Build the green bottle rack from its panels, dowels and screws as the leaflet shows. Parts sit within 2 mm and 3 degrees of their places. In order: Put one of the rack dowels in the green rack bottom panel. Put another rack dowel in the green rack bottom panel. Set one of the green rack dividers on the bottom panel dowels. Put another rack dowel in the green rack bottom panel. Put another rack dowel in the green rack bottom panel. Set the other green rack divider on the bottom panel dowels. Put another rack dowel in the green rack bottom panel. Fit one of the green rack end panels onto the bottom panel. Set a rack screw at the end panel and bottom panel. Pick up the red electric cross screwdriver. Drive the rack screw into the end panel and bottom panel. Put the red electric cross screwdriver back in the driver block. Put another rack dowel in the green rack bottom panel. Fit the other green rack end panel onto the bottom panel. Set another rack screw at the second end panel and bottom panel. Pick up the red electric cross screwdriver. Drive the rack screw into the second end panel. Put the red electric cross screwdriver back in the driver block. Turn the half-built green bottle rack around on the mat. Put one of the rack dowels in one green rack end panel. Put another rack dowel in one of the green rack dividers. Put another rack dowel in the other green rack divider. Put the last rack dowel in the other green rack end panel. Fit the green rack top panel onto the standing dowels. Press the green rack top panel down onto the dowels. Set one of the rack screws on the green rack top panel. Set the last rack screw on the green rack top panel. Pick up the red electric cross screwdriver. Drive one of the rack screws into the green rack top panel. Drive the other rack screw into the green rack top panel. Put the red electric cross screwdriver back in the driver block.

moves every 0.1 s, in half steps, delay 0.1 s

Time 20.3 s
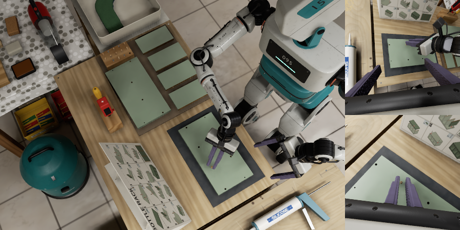C567 R522891358473586457415500553017e514836456 L571851350444582510455460580128e678825337

R429488605500526500500
R425496612502528499500
R426498616502528499500
R424498616502528499500
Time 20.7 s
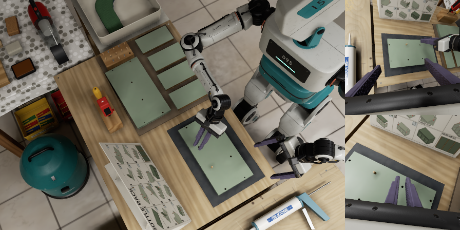C567 R507889381466586463427500568017e504834473 L571851350444582510455460580128e678825337

R424498616502530499500
R424498616502530499500
R424498616500528500500
R423498615500528500500
